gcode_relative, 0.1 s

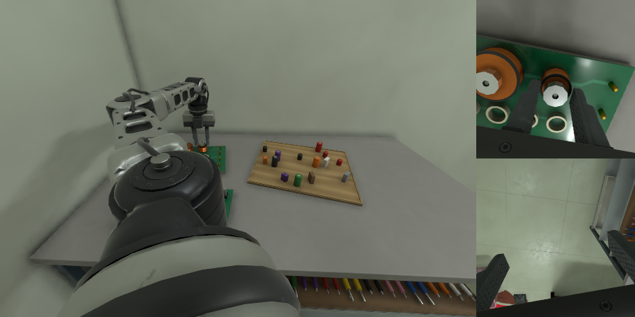R 353 -196 374, 0 0 -100, 0 100 0, 110. L 134 753 56, 0 0 -100, 96 -29 0, 34. Base. Head 72 33. Camera 68 85 407, 26 79 -55, 95 -31 0

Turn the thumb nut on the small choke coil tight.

T2 G91 G1 X0.0 Y0.0 Z0.0 A0.0 B0.0 C13.0 S33.9
